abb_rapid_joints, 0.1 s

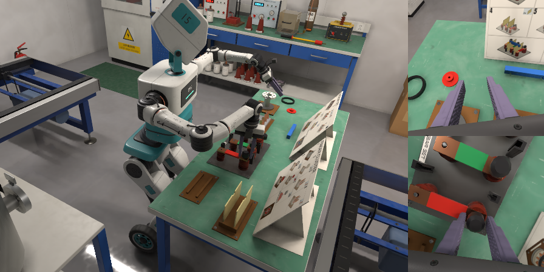R joints 89 25 -82 91 -91 98 -30, 480 -93 70, 0 0 -100, 100 9 0, 41. L joints 104 86 -95 105 -110 60 34, 555 502 155, 68 12 -72, 17 -98 0, 44. Torso joints 267. Base. Camera 627 -1262 938, -25 79 -56, 94 33 6
T_ROB_R: MoveAbsJ [89.1,25.3,-82.0,90.8,-90.6,97.6,-29.9], vmax, fine, tool0;
T_ROB_R: g_MoveTo 40.6;
T_ROB_L: MoveAbsJ [103.8,85.8,-95.3,104.6,-109.6,60.1,33.7], vmax, fine, tool0;
T_ROB_L: g_MoveTo 43.5;
Set_torso [266.5];
Set_base [0.0,0.0,0.0];

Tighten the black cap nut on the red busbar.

T_ROB_R: MoveAbsJ [89.1,25.2,-81.9,90.7,-90.6,97.7,-57.4], vmax, fine, tool0;
